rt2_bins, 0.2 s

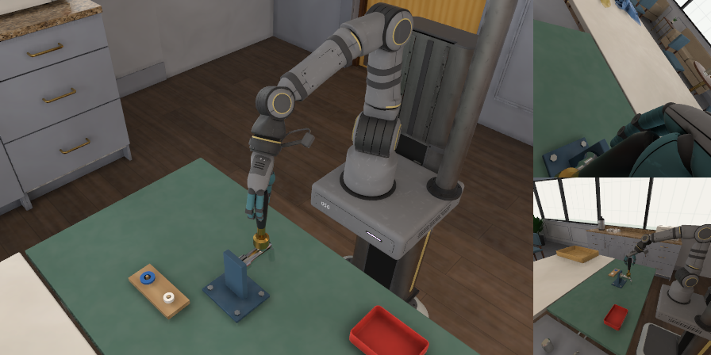R 441 -11 214, -2 0 -100, 92 40 -2, 36, tips 13 15 104, 20 64 106, 5 63 105. Base. Camera 943 516 899, -54 -55 -64, -72 70 0

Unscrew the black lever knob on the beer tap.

0 128 128 129 128 129 63 141 128 128 128 128 128 128 128 128 128 128 128 128
